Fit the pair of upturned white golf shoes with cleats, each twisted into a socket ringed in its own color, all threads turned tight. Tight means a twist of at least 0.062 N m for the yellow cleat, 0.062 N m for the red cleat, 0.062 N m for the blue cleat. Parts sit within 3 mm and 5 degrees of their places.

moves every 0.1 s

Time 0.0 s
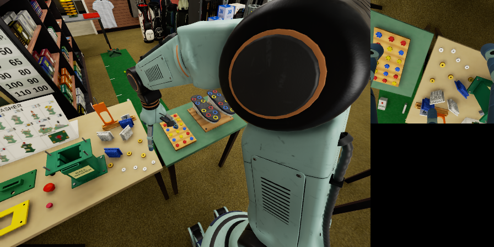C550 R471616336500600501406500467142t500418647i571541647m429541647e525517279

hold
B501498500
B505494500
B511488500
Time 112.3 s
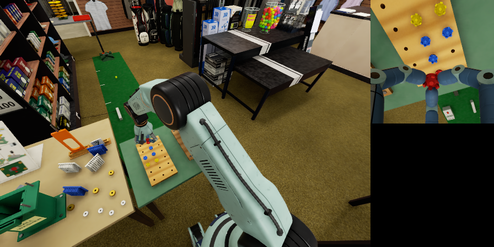C550 R450661356500600501407499537018t500482631i514509631m485508631e499548305

R552480510499498500500
R553485510499498499500
R554489511500497499500
R555491511500497499500
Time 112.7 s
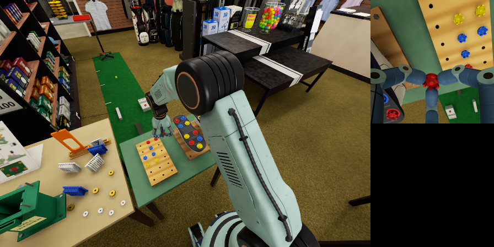C550 R474654360499600500406499534018t500482631i514509631m485508631e513538305

R556493511500497499500
R556494511500497500500
R556496511500497500500
R556497511500498499500
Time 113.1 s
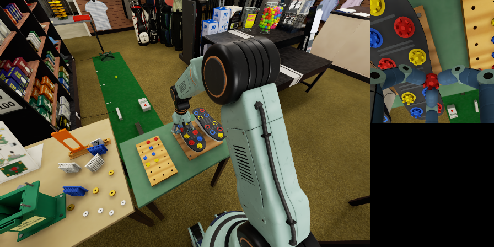C550 R498651365499600500404499529018t500482631i514509631m485508631e525533305

R555498511500498499500
R556500511500497499500
R556501511500497499500
R555501511500497500500
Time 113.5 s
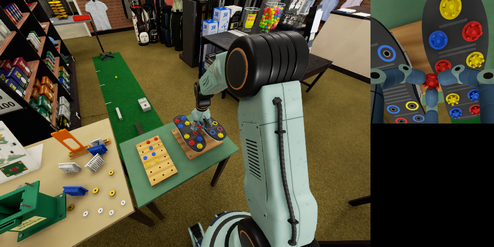C550 R520651369500600500403500526018t500482631i514509631m485508631e535531307

R554502511500497500500
R551503510500498499500
R542504508500498499500i492493494m510496494
R533504506500497499500
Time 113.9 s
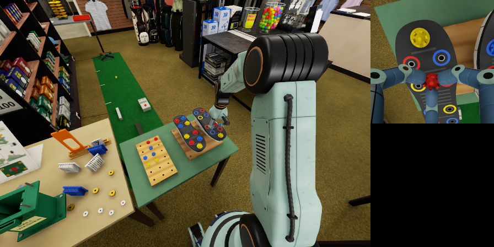C550 R545652374499600500402500522018t500482631i515508631m486508631e545533310

R523503504500497499500
R514502503500498500500
R506502501
R502501500501499499500
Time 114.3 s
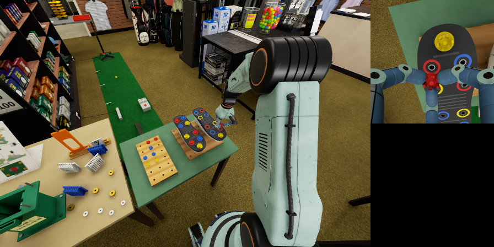C550 R552653376499600500402499519018t500482632i515508631m486508631e548534311

hold
R499500500500500500500
hold
hold
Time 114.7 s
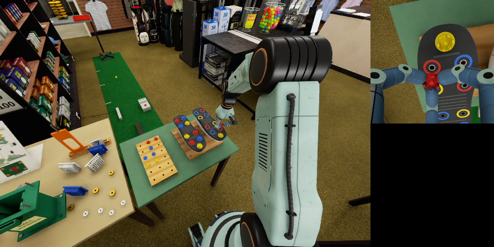C550 R552653376500600500402500518018t500482632i515508631m486508631e548534311

R500508499t500507496i490493493m510495494
R500515499t500508496m511494493
R499516500t500508495i489492492
R499512500
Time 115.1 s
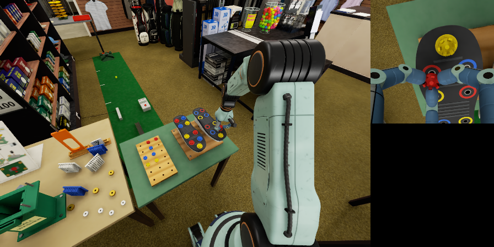C550 R551658375500600500402500518018t500482632i515508631m486508631e548536313

R500509500
R501507500500501500500
R500504500500508500500
R500501500500516500500
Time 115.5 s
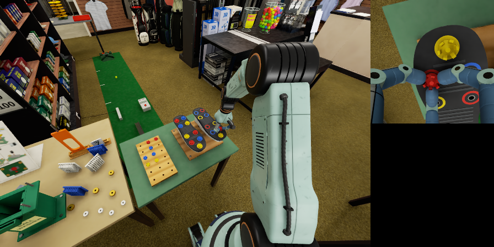C550 R552661376500600500403500523018t500482631i515508631m486508631e548537315

R500497500498526500500
R500494500496536499500
R500494500495546498500
R500495500496552498500
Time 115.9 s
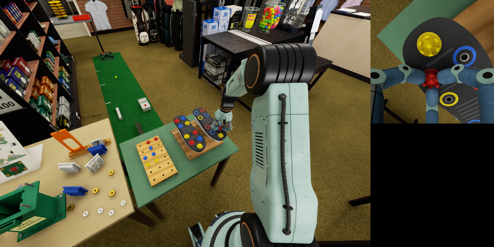C550 R552660375500600495427503568018t500481632i515507632m486508632e548539315

R500495500497554497500
R500496500499555496500m512494491
R499496500500556496500
R499497500500555496500m512493490
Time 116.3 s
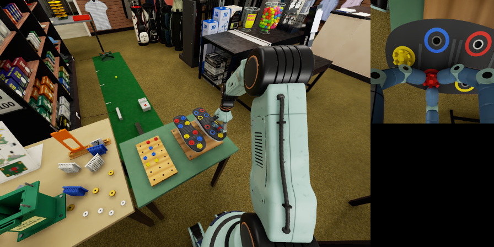C550 R552660375500600493500507600018t500482632i515507632m486508633e548539316

R499497500499555496500
R499497500500554496500
R499497500500555496500i489493491
R499497500500555496500
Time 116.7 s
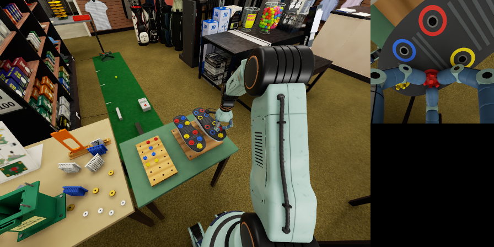C550 R552660375499600493574505567018t500482632i515508632m486508633e548539317

R498498501500554496500
R498498501500555495500
R499497501499555495500
R499497501499555496500
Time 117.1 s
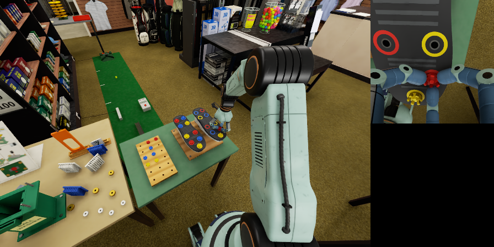C550 R552660375499600493600500491018t500482631i515507632m486509633e548540317

R499498501500555496500
R499498501500551495500t500507497i487495491m511489489
R499499501500532497500
R499499501500512499500t500506497i486497490m509487489
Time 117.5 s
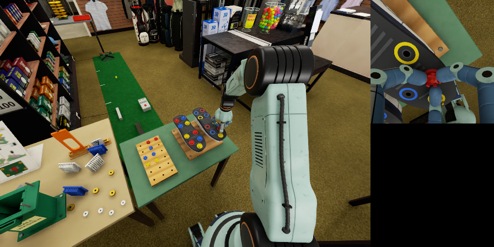C550 R552660375499600493572496430018t500483631i517505633m488513632e548539317

hold
Rt500506497i484499490m508485489
R499499501501500500500t500504498i488499493m509491492
R499497501504500500500t500501500i496500498m502496498
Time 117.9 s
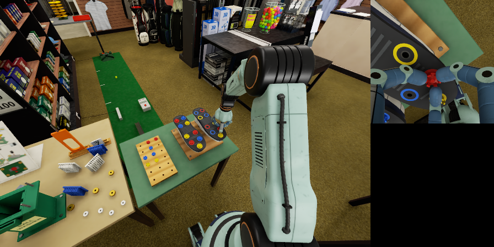C550 R552660375499600494570496429018t500483631i517505633m488513632e548539316

R498494500507498499500t500499500i501500500m499500500
R493486498505488499500t500496500i504501500m497501500
R486481496502477500500t500494500i505502500m496503499
R475480492500469500500t500494501i505505500m493502500
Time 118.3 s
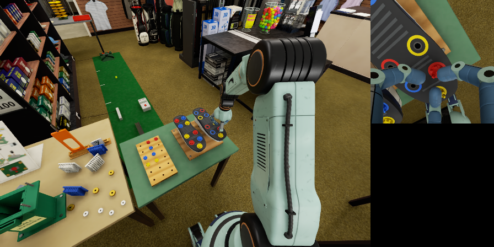C550 R549655375500600500582500442024t500480631i519506633m486514633e546534311

R464480489500465500500t500496501i503505500m494500500
R454482486500463501500t500497501i501504500m495499500
R447485485499463501500i500503500m497499500
R445489483499463500500m498499500
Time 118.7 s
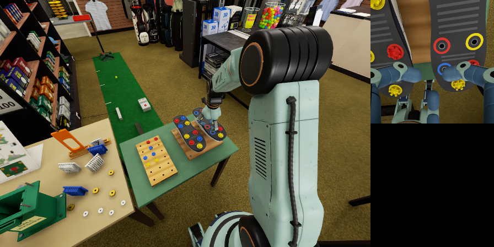C550 R530647369500600500600500493033t500475632i522511633m479514632e538528304

R444492483500463500500
R443494483500463501500
R444496484499463501500
R444499484499463501500
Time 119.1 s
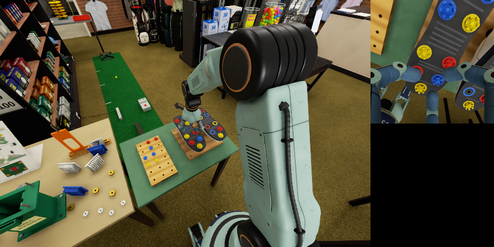C550 R505644362501600500588499548034t500475632i521512633m478513632e529527300

R444502483500464501500
R443503483500463501500
R444505483500463501500
R444508483499463501500
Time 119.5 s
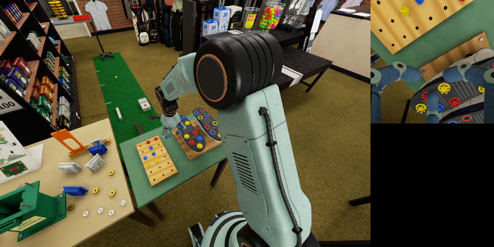C550 R480645354500600500548499588034t500475632i522512633m478513632e518530298

R445511484499464501500
R447516484500464501500
R449521484500464501500
R452529485500463501500
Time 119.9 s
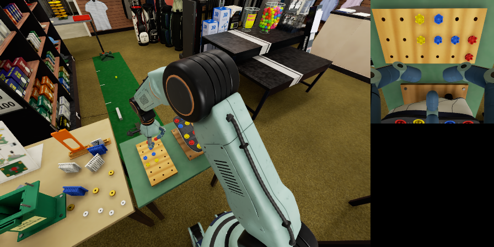C550 R457652347501600500495500600034t500475632i522512633m478513632e505537299

R458536488500463501500
R469542491500463501500
R479546493500463501500
R488541496500463501500
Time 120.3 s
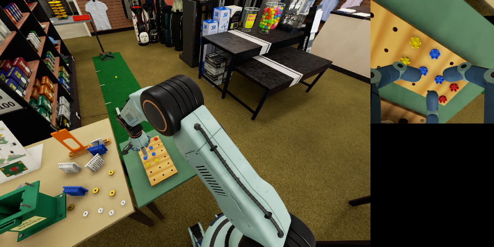C550 R442670343501600500442500581034t500475632i522512633m478513632e492551301

R495533499500465501500
R499523500500469501500
R500514500500475501500
R500506500500487500500
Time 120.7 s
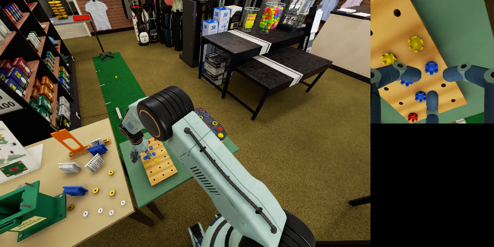C550 R441681342500600500411500546034t500475632i522512633m478513632e489558304

R500502500500496500500
hold
hold
R500508500
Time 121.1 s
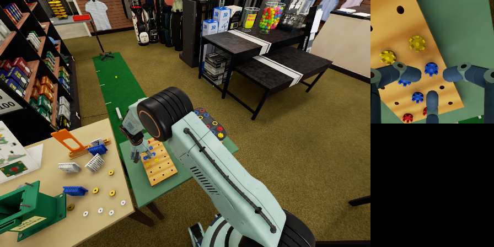C550 R441681342500600500410500543034t500475632i522512633m478513632e489559304

R500516500
R500517500
R500513500
R501510500
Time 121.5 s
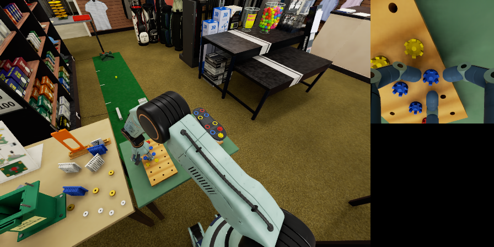C550 R441687342500600500410500543034t500475632i522512633m478513632e487563305

R500506500
R500503500
hold
hold
Rt500505500i496498500m504498500
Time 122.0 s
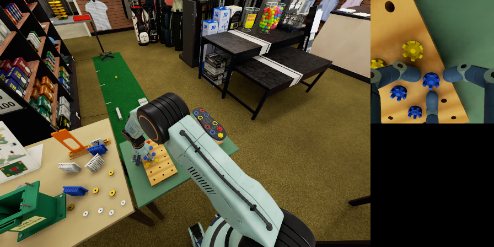C550 R441689342500600500410500543034t500475632i521512632m478513632e487564306

hold
Rt500505500
Ri496498501m503498501
Rt500503501m503498501
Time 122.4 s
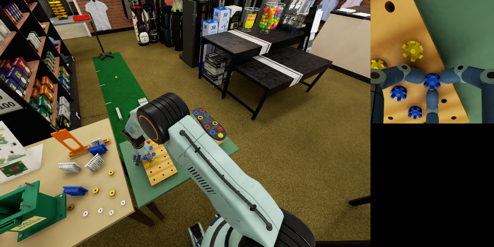C550 R441689342500600500410500543024t500480632i517510632m482511632e487564306

Ri496498501m504498501
Rt500498500i501500500m504498500
Rt500500499i499499500m501500500
Rt500503498i495497497m504498497
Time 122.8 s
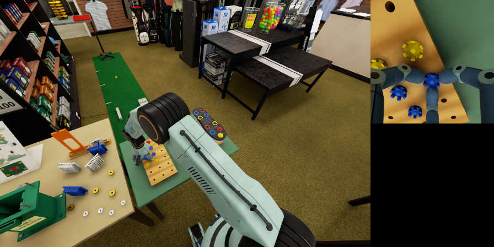C550 R440689342500600500410500543021t500480633i516509633m485509633e487564306

Rt500507496i491495494m507496495
Rt500509495i489494492m510494493
Rt500508496i490494494
R500498500
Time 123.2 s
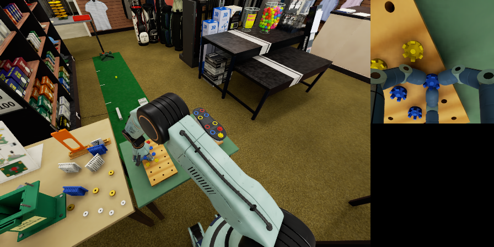C550 R441689342500600500410500543018t500482632i515509631m485508631e487564306

R500495500
R500488500500496500500
R501479500500490500500
R504470501500485500500
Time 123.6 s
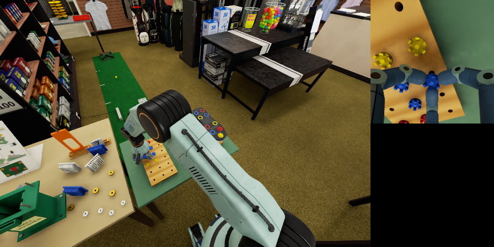C550 R441684342500600500407500537018t500482632i514509632m485508632e488560304

R508460503500483500500
R517457505500484500500
R528458508500484500500
R537463510499484500500
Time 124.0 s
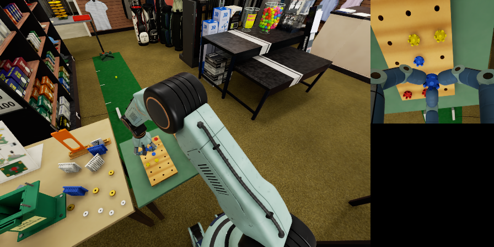C550 R448666344500600501401499513018t500482632i514509632m485508632e497546301

R543471512499484500500
R548478513500484499500
R550483514500484499500
R551487514500484500500
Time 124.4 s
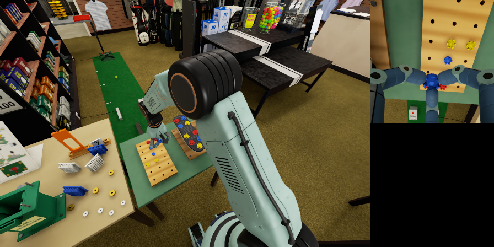C550 R468656350500600500401500489018t500482632i514509632m485508632e510536301

R553490515500483500500
R552493514500483499500
R552494514500484499500
R553496514500484499500
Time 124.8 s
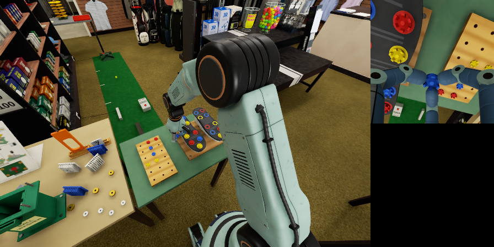C550 R492652356499600500407499464018t500482632i514509632m485508632e522530301

R552497514500484499500i491493494
R552498515500484500500
R552500515500484500500
R554501514500483499500
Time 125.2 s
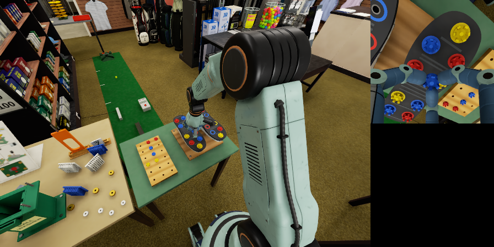C550 R512651362499600500416499445018t500482632i514509632m485508632e532529303

R552502513500483499500
R545502512500484500500
R537503510500484500500
R527503508501484499500
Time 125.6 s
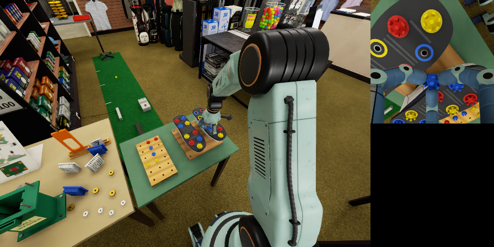C550 R535653367499600499435499424018t500482632i514509632m485508631e540530306

R518502505501483499500
R509501503500487500500
R503501501500494500500
hold
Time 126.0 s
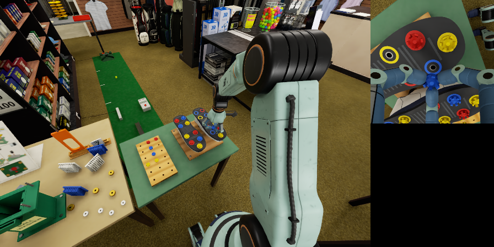C550 R540653369500600500449500414018t500482632i514509632m485508632e542531307

R500500500
hold
R500504499t500508495i490491492m511494493
R500512498t500509495i489491492m512494492
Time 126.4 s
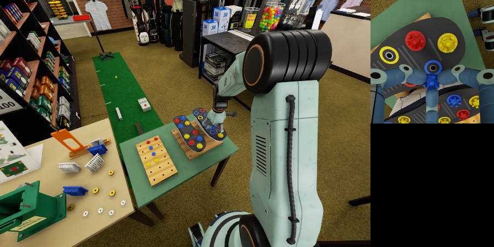C550 R540654369500600500450500414018t500482632i515509632m485508631e542531308

R500515498
R500514500
R500511500
R500509500m512493492
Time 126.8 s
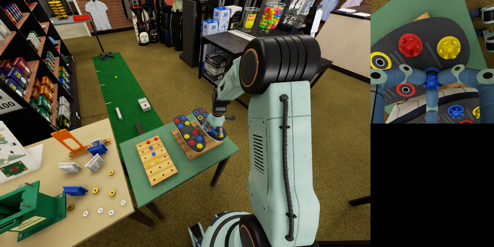C550 R540660369500600500449500414018t500482632i515508632m486508631e542534311

R500506500500504500500
R500503500500512500500
R500499500500522499500
R499495500500531497500
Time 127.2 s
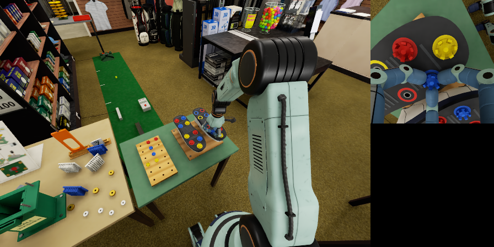C550 R540661369500600500435500424018t500482632i515508632m486508632e542534311

R499493500500540495500
R499494501501549495500
R499496501503554496500
R500496500503555497500
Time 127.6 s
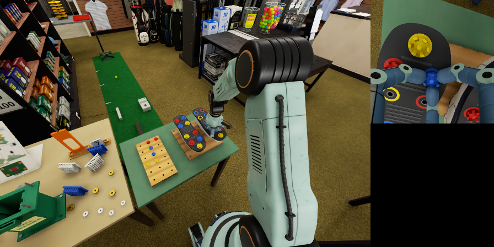C550 R540660369506600499404505473018t500482633i516507633m486508632e540534311

R500496500503555498500t500510493i487493490
R500496500504555499500
R499496500504555499500
R499497500504556499500
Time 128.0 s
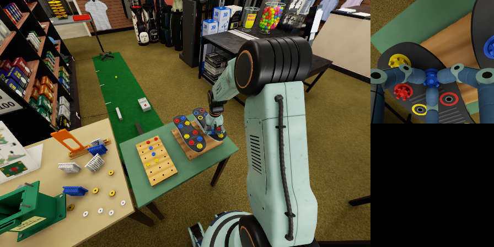C550 R540660369507600499421506562018t500482633i515507633m486508633e540534311

R499497500504555499500
R499497500504554499500
R499497500504555499500
R499497500504555499500
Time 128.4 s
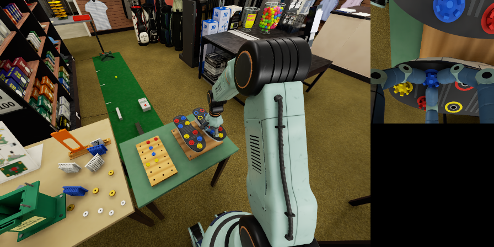C550 R540661369507600499492501600018t500482633i515507633m486508633e540535311

R499497500504555500500
R499497500504555500500
R499497500504556499500
R499497500503555499500m510492491
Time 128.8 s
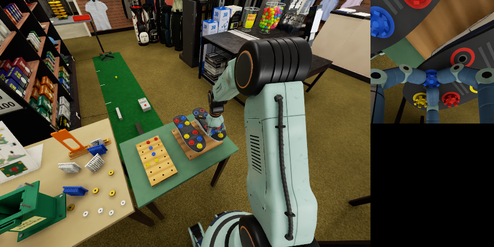C550 R540661369507600499568496573018t500482633i516506633m487510633e540535311

R499497501503543499500
R499497501502520500500i486497491m508488491
R499498501501505500500
R499498501500501500500i485499490m507486490
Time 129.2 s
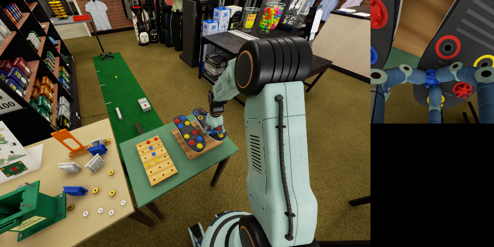C550 R540660369507600499591494542018t500482633i516504633m488512633e540534311

hold
Ri484500490m507485490
R499497500500500502500t500505497i492499496m505494496
R499495500501500506500t500501500i500499500m501500500
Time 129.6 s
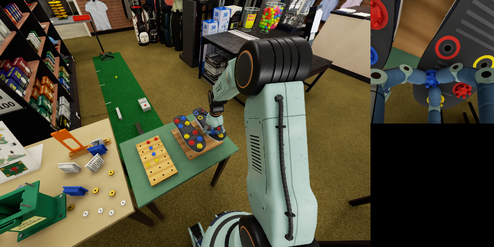C550 R540660369506600499591495542018t500482632i515506632m487512633e540534311

R497490499501496506500t500498500i503500500m499501499
R491483496500489503500t500495500i506501500m497502499
R481479493500483501500t500492500i508505500m493503499
R470480489500481501500i505506500m493501500
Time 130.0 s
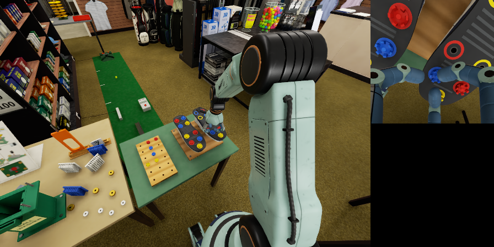C550 R536654368500600501584500555026t500478632i519507632m484514633e540530307

R459482485499480500500t500497500
R452486482499481500500i500503500m497499500
R448489480500481500500
R447493479500481500500m499499500
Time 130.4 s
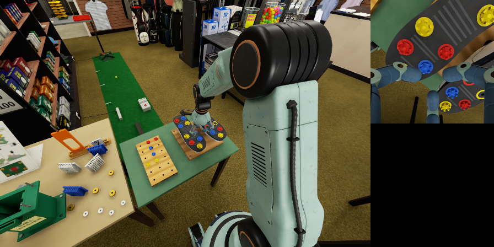C550 R516647360500600500564499577034t500475632i522512632m479513633e533526299

R446497480500481501500i500501500
R446500480499481501500
R446503480499481500500
R447506481500481501500
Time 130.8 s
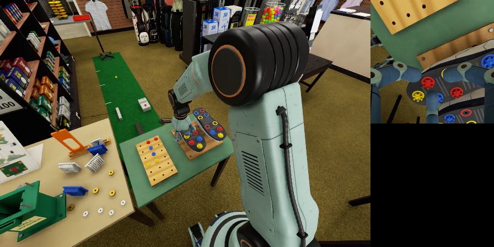C550 R493647351501600500540500592034t500475632i521512632m478513633e524526296

R447511481500481501500
R450516481500481501500
R453523482499482501500
R457531484499482501500
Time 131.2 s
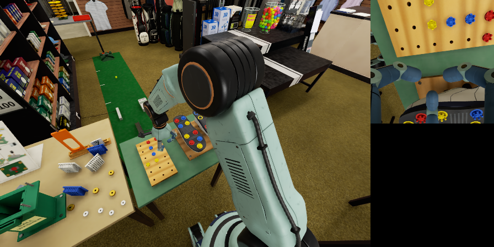C550 R473652344500600500515500599034t500475632i522512632m478513633e512532297

R465539487500481501500
R475545491500481501500
R486544495500481501500
R494538497500481501500
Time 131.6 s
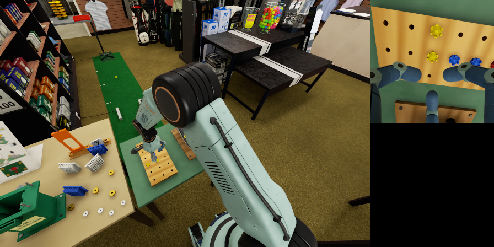C550 R459672339501600500483501599034t500475632i522512632m478513633e500544301

R498527499500481501500
R500519499500481501500
R500511500501486500500
R500504500501494500500
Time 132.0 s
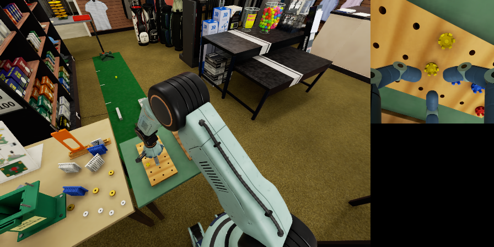C550 R458681338500600500458500591034t500475632i522512632m478513633e497549304

hold
hold
R500508500
R500516501
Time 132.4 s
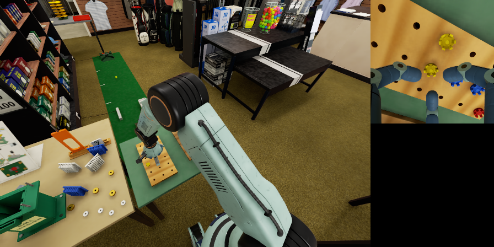C550 R458683338500600500457500590034t500475632i522512632m478513633e496550305

R500517501
R500513500
R501509500
R501506500
